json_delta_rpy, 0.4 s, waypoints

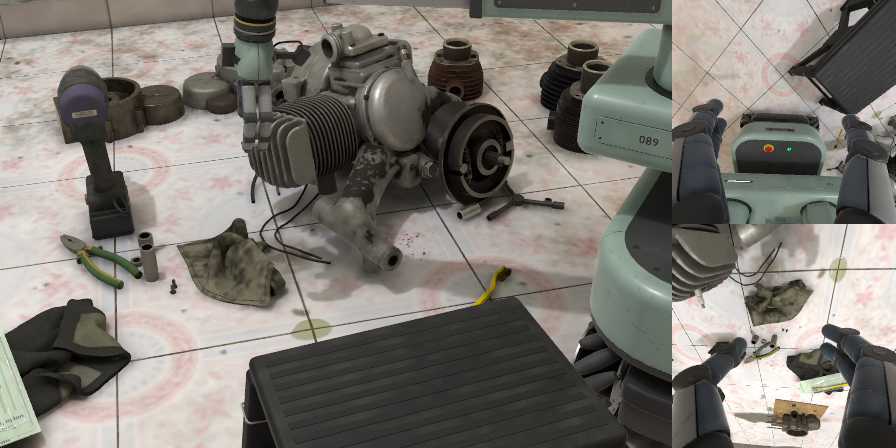R 223 -775 302, 3 -14 -99, 68 73 -8, 83, tips 0 -51 145, 12 49 147, -12 49 147. L 530 -7 560, 0 0 -100, 0 -100 0, 126, tips 0 75 145, 12 -74 147, -12 -74 147. Camera 1155 -11 895, -70 -46 -54, -53 85 -3

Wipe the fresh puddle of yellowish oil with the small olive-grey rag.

{"right": {"position": {"x": -0.7, "y": -64.0, "z": -133.2}, "rotation": {"roll": -2.3, "pitch": -8.0, "yaw": -29.2}, "grip": 0.68, "thumb": {"thumb_x": 0.0, "thumb_y": -1.1, "thumb_z": -0.3}, "index": {"index_x": 0.0, "index_y": 1.7, "index_z": -0.1}, "middle": {"middle_x": 0.0, "middle_y": 1.7, "middle_z": -0.1}}, "left": {"position": {"x": 0.0, "y": 0.0, "z": -0.1}}}
